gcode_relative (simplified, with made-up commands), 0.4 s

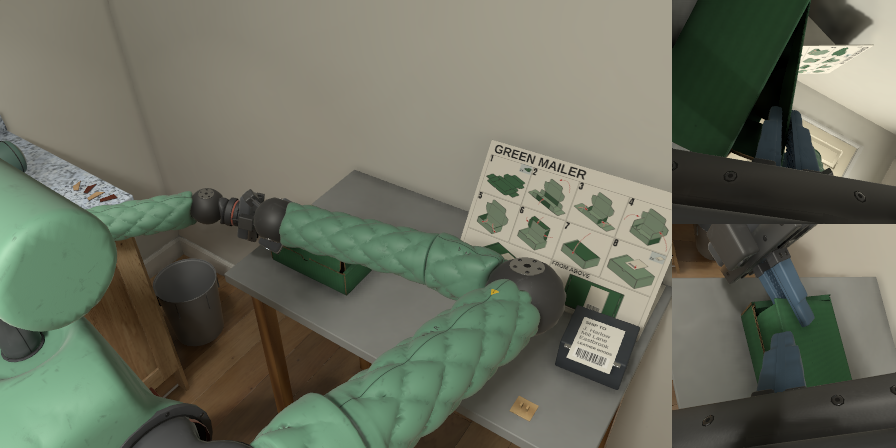R 696 274 122, 52 48 -71, 82 -4 58, 0. L 742 306 94, 40 -90 -16, 28 -4 96, 7. Base. Camera -44 -540 1007, 58 52 -63, 62 -78 -7

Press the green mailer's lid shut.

T1 G91 G1 X17.1 Y-27.7 Z-10.2
T2 G91 G1 X-0.1 Y-0.6 Z0.2 A0.1 B-0.2 C0.1 S18.5
M100 (base) 0.0 0.1 0.1
